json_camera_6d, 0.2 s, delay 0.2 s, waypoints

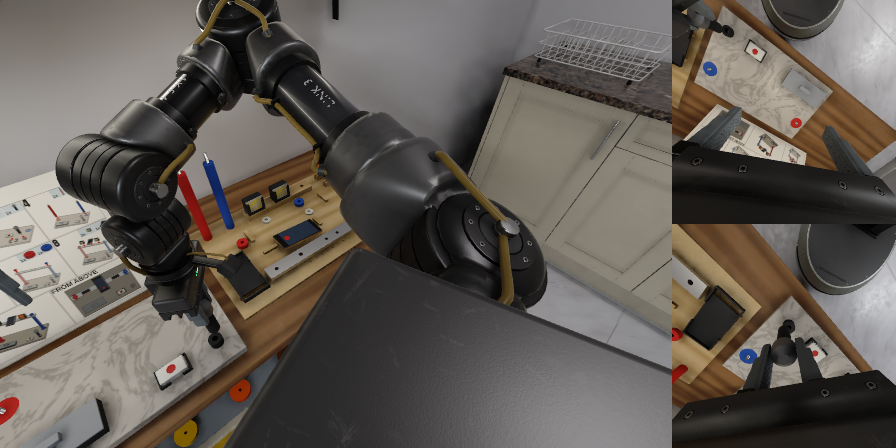R -231 148 528, 0 70 72, 16 71 -69, 30. L -419 126 337, 0 70 71, -47 63 -62, 110. Base. Head -62 45. Camera 614, 0 -70 -71
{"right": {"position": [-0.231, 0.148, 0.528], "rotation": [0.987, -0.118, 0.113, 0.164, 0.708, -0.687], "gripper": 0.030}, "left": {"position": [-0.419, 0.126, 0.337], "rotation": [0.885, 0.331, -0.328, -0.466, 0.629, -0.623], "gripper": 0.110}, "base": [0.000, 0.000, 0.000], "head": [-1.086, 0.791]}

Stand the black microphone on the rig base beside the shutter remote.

{"right": {"position": [-0.234, 0.155, 0.522], "rotation": [0.984, -0.127, 0.122, 0.176, 0.703, -0.688], "gripper": 0.025}, "left": {"position": [-0.419, 0.126, 0.338], "rotation": [0.885, 0.332, -0.328, -0.466, 0.628, -0.623], "gripper": 0.110}, "base": [0.000, 0.000, 0.000], "head": [-1.085, 0.791]}
